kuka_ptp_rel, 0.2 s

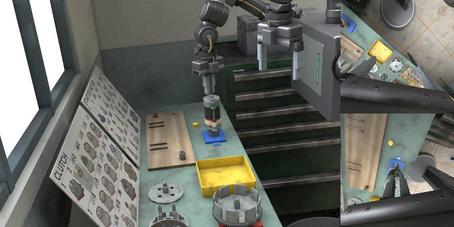R joints 127 19 -114 117 -64 26 67, 452 -137 978, 0 0 -100, -86 -50 0, 12. L joints 162 41 -113 130 -78 58 -157, 320 271 1160, 0 0 -100, -47 88 0, 110. Torso joints 637. Base. Camera 637 1266 1490, -2 -92 -39, -99 6 -10

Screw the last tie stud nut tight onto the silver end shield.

R: PTP_REL {A1 -0.82, A2 0.22, A3 1.26, A4 -0.33, A5 -1.51, A6 -0.10, A7 24.76}
R: GRIP(7.6)
L: PTP_REL {A1 0.01, A2 -0.09, A3 -0.08, A4 -0.19, A5 -0.11, A6 0.03, A7 -0.22}
